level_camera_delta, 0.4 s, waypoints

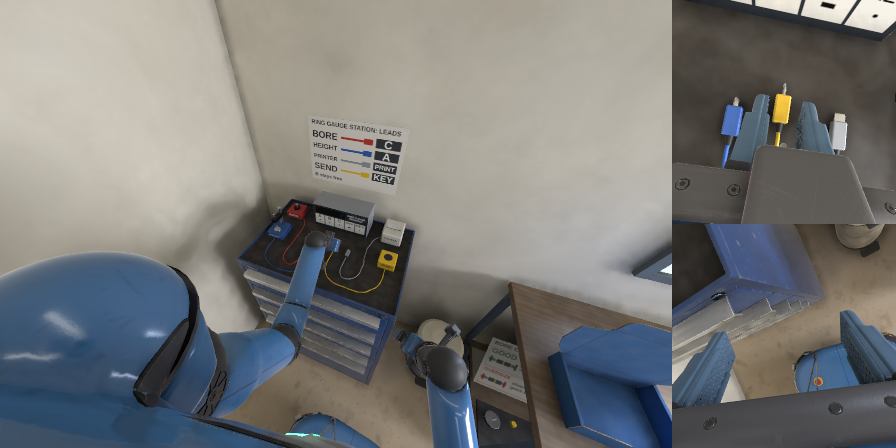R 219 699 229, 3 89 46, 77 27 -57, 94. L -9 723 649, 26 73 63, 93 0 -38, 28. Base. Camera 767, 0 68 73, 100 0 0

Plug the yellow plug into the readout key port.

R500499500 L504522506500500500500 B501500500
